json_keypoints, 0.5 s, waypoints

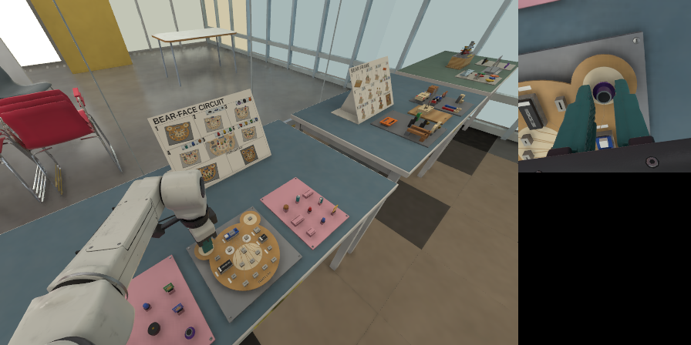R 831 77 47, -1 0 -100, 100 0 -1, 22. Base. Camera 507 143 583, 57 -47 -67, -63 -78 0
{"arm": {"points": [831.2, 76.7, 166.6, 809.6, 76.6, 46.7, 851.5, 76.7, 46.4]}, "base": [0.0, 0.0, 0.000]}

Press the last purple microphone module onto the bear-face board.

{"arm": {"points": [826.7, 80.7, 182.0, 801.3, 80.6, 62.1, 850.8, 80.7, 61.9]}, "base": [-0.1, 0.0, 0.000]}
